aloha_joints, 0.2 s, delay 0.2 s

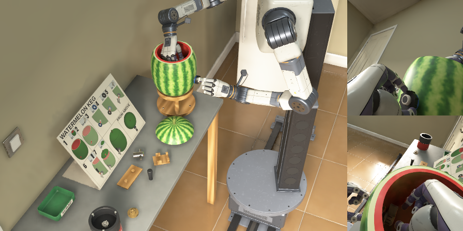R joints 51 25 -59 94 84 -73 -8, 461 15 255, -40 9 -91, 34 94 -5, 12, tips 14 28 124, 15 66 126, 6 44 74, -10 40 66, -21 39 60. L joints -24 3 -34 89 33 66 6, 373 48 195, 94 -35 1, -24 -66 -71, 19, tips 15 -23 124, 16 -71 125, 6 -43 72, -10 -40 65, -21 -39 58. Torso joints 920. Base. Camera 323 1679 1593, 8 -71 -70, -100 -6 -5
[-0.427, 0.060, -0.595, 1.546, 0.569, 1.145, 0.099, 0.19, 0.015, -0.023, 0.124, 0.016, -0.071, 0.125, 0.006, -0.043, 0.072, -0.010, -0.040, 0.065, -0.021, -0.039, 0.058, 0.889, 0.442, -1.036, 1.634, 1.463, -1.268, -0.138, 0.13, 0.014, 0.028, 0.124, 0.015, 0.066, 0.126, 0.006, 0.044, 0.074, -0.010, 0.040, 0.066, -0.021, 0.039, 0.060, 0.920, 0.000, 0.000, 0.000]

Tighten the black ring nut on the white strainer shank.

[-0.406, 0.113, -0.587, 1.521, 0.445, 1.177, -0.008, 0.03, 0.016, -0.038, 0.120, 0.017, -0.057, 0.122, 0.006, -0.043, 0.068, -0.010, -0.040, 0.061, -0.020, -0.040, 0.055, 0.889, 0.442, -1.036, 1.633, 1.463, -1.268, -0.139, 0.13, 0.014, 0.027, 0.125, 0.015, 0.066, 0.126, 0.006, 0.044, 0.074, -0.010, 0.040, 0.065, -0.021, 0.039, 0.060, 0.920, 0.000, 0.000, 0.000]
